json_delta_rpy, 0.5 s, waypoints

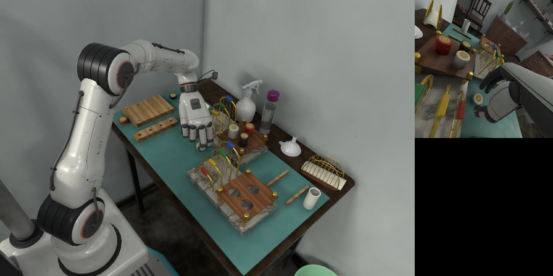R 567 112 59, 0 -2 -100, -38 -92 2, 50, tips 21 31 177, 34 102 178, 9 102 178, -14 57 94, -31 55 84. Base. Camera 44 -465 808, 51 52 -69, 75 -66 5

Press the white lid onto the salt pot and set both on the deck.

{"arm": {"position": {"x": -0.5, "y": -1.3, "z": -7.9}, "rotation": {"roll": 0.0, "pitch": 0.6, "yaw": 0.0}, "grip": 0.29, "thumb": {"thumb_x": 0.0, "thumb_y": 8.0, "thumb_z": -2.0}, "index": {"index_x": -1.0, "index_y": -4.0, "index_z": -1.0}, "middle": {"middle_x": 0.0, "middle_y": -5.0, "middle_z": -2.0}, "ring": {"ring_x": 0.0, "ring_y": 0.0, "ring_z": -2.0}, "little": {"little_x": 1.0, "little_y": 0.0, "little_z": -2.0}}}
